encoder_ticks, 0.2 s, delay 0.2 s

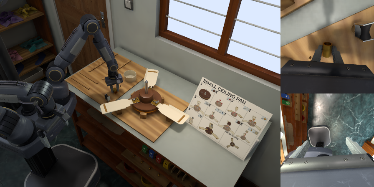R joints -4 7 15 91 -21 89 20, 395 -206 400, 0 0 -100, 0 -100 0, 110. L joints 32 32 -20 116 -10 19 -84, 288 452 28, -1 0 -100, -71 -70 0, 29. Torso joints 580. Base. Camera 948 -627 1201, -29 66 -69, 92 39 -1
2005,2126,2216,3081,1813,3064,2277,110,2413,2410,1820,3373,1939,2260,1087,29,580,0,0,2048

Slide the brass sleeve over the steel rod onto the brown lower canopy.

2005,2126,2216,3081,1813,3064,2277,110,2458,2401,1858,3371,1952,2262,1056,43,580,0,0,2048
